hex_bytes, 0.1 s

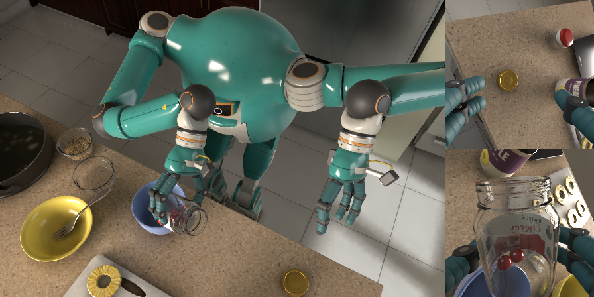R -100 653 317, -20 71 -68, -71 -58 -40, 62, tips 0 -42 145, 12 38 146, -12 38 146. L 211 612 282, -15 80 -58, -72 -49 -48, 72, tips 0 45 146, 12 -44 147, -12 -44 147. Camera 816, -1 80 60, 100 1 0

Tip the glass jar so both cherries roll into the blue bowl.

6F28427D77EB8377409F58008008008008008008008008008008018008008008006E6800800800800800800800800800
